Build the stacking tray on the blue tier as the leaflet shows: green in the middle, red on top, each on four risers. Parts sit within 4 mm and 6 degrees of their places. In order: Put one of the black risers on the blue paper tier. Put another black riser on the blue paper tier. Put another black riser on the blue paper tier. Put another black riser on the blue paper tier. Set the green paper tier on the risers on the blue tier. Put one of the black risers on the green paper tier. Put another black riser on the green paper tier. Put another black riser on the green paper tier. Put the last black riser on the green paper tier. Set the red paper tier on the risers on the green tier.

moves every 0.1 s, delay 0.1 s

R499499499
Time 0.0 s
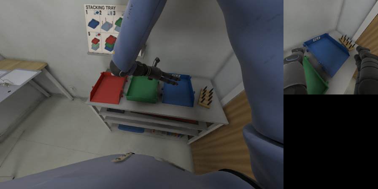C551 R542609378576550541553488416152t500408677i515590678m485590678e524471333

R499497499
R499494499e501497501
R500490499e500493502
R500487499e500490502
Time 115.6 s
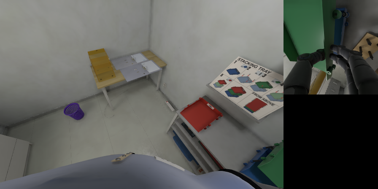C551 R770700220463590525538539416000t500485677i515507676m485506676e690583203

R486496506e498507501
Re500496500
hold
R492494500502500501500
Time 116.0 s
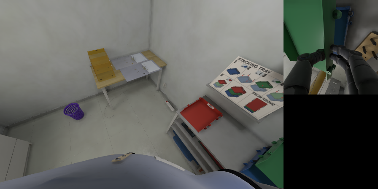C551 R768700222463590525538539416000t500485677i515507676m485506676e688591204

hold
hold
hold
hold
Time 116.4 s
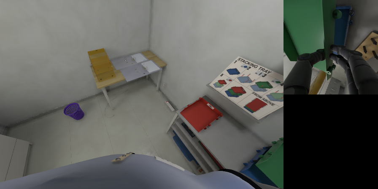C551 R768700222462589525538540416000t500485677i515507676m485506676e689588204

hold
hold
R492495499
R491495498
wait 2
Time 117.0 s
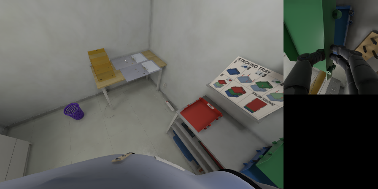C551 R767699222462589525538540416000t500485677i515507676m485506676e688589204

R493496500
R496500498e501491500
R499504495502500500500e501489497
R501506493e501489497
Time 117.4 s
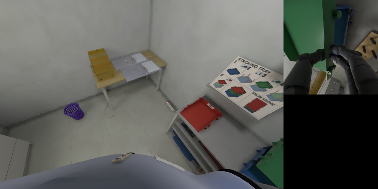C551 R768700221462589525538539416000t500485677i515507676m485506676e689588203

R502506493502500499500e499498496
R500505495e497509497
R499502497
hold
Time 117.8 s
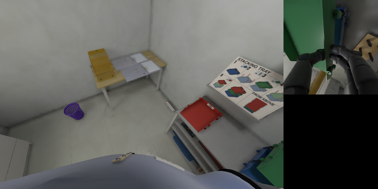C551 R771705218463589526538541417000t500485677i515507676m485506676e689584202

R496498501
hold
hold
hold
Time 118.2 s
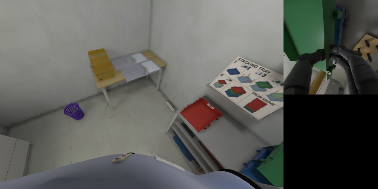C551 R771705217463589526538540417000t500485677i515507676m485506676e689584201

R495497503501499500500
hold
hold
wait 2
R495498505
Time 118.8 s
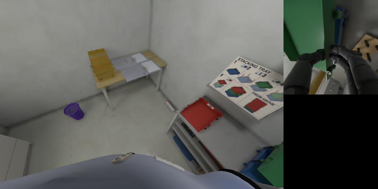C551 R771705216463589526539540417000t500485677i515507676m485506676e689584201

R496498506
hold
hold
R494498503
R494498503
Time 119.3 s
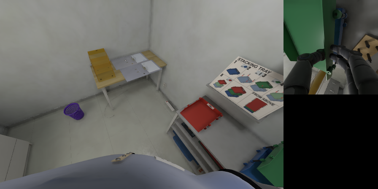C551 R772705217463589526539540417000t500485677i515507676m485506676e689585202

R494499503
R494500503
R494501503
R494500503
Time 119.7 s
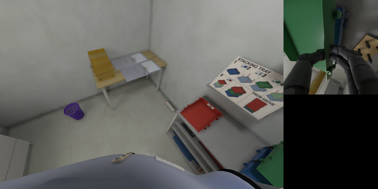C551 R771706217463589526539540417000t500485677i515507676m485506676e689586202

R495500503
R495500503
R495500502
R496500502
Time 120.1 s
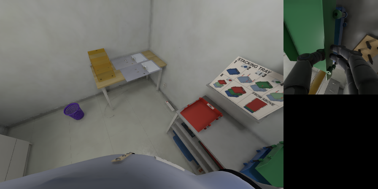C551 R771708217463589526539540417000t500485677i515507676m485506676e688587202

R495501502
R494502502
R495502503
R495502503500500499500
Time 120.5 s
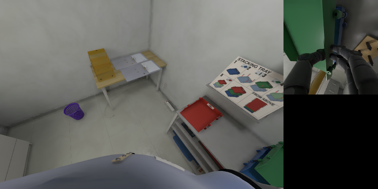C551 R771710217463589526539540417000t500485677i515507676m485506676e688589201

R495502502
R495501503
hold
hold
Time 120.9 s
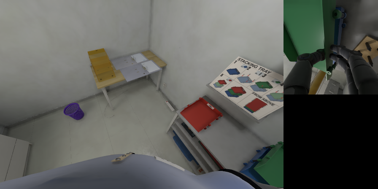C551 R772710218464590525539539417000t500485677i515507676m485505675e688591202

hold
hold
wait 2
R494501502500500500500t500512495i500492496m500493497
Rt500499500i500499500m500499500
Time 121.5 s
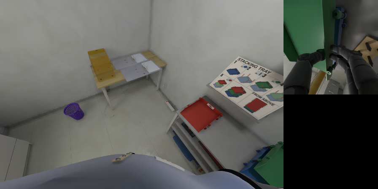C551 R772710218464590525539539417000t500485677i515507676m485505675e688591202

R494501503t500498500i500502500m500502500
Rt500498500i500503500m500503500
R494500502500500500500t500498499i500505500m500505500
Rt500494499i500510501m500511501
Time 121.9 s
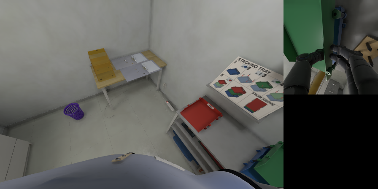C551 R772711218464590525539539416003t500482678i515508676m485507675e688592202

Rt500487499i500520502m500519502
Ri500522502m500521502
Rt500493500i500512502m500513502
R496498501i500503501m500505501
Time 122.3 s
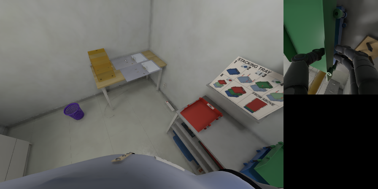C551 R771711218464590525539539416030t500472677i515525677m485524677e688592202

hold
hold
hold
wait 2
R497497500
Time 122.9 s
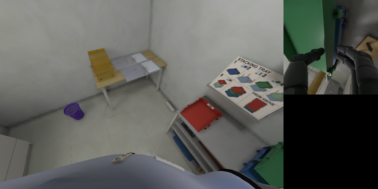C551 R771711218464590525539539416037t500470677i515529678m485529678e688592202

R497497499
hold
hold
R496496500
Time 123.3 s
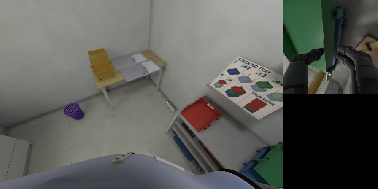C551 R772711217464590525539539416037t500470677i515529678m485529678e687592202

R496489501
R496480501
R495471502
R492466503500502501500
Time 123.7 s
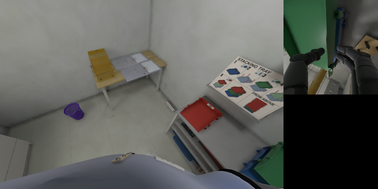C551 R771706217464590525539539416037t500470677i515529678m485529678e688588202

R487470508501508503500
R482475513502513505500
R478477517502516507500
R475476519502519508500
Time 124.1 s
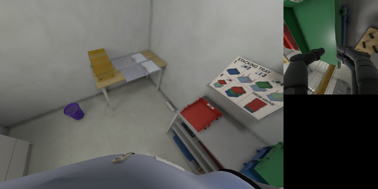C551 R768694220463587532524542413037t500470677i515529678m485529678e692571203

R472475520503521509500
R472474520503522510500
R473476518503522510500
R475477518504522510500
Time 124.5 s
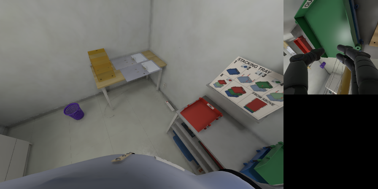C551 R759684228465582546490546412036t500470677i515529678m485529678e693553207

R476477517504522510500
R476478516504522510500e498480500
R476478517504522510500e496475494
R476478517504522510500
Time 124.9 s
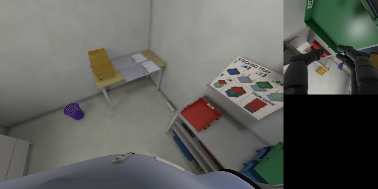C551 R749675236473574561455546424036t500470677i515529678m485529678e693537212

R476478516503522509500
R476478516503522510500
R476478517503522510500
R476478517503522509500
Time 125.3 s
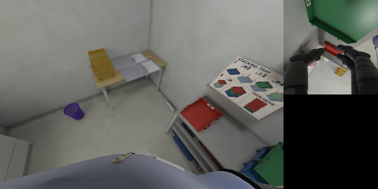C551 R740666244485568572426541447036t500470677i515529678m485529678e691521214

R476477517503522509500
R476478517503521510500
R476478517503521510500
R476478517503521509500
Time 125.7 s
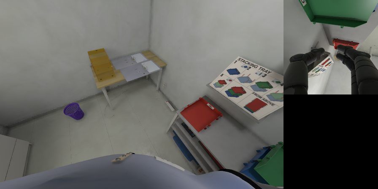C551 R730657252502564577407530477036t500470677i515529678m485529678e686506216

R476478517503522509500
R476478518503522509500e489474505
R477479517503521509500e489475507
R479481515502518508500
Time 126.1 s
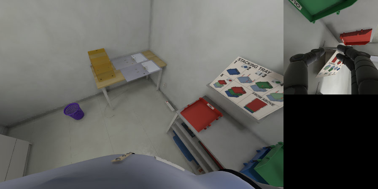C551 R721648260520562576402517511036t500470677i515529678m485529678e680492218

R482484512502515507500
R485486510502513506500
R489490507501509504500
hold
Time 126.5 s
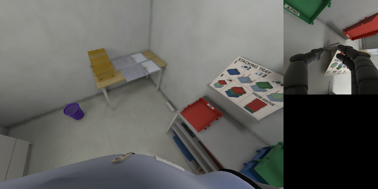C551 R714642266531562572406507534036t500470677i515529678m485529678e675482220

hold
hold
hold
hold
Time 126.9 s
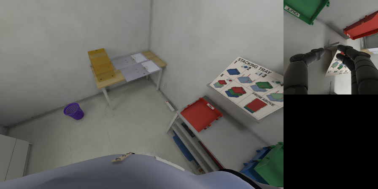C551 R714641266531562572407506535036t500470677i515529678m485529678e674480221

hold
hold
R499498499
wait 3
B501501496
B504503488
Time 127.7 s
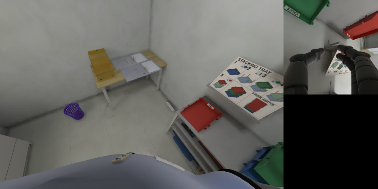C551 R714641266531562572407506535036t500470677i515529678m485529678e674480221

B507506478
R498498499 B510509467
B514512458
B516514450
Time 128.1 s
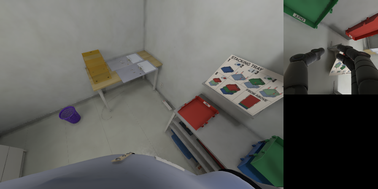C551 R714641266531562572407506535036t500470677i515529678m485529678e674480221

B519516441
B521518434
B523519430
B525520425
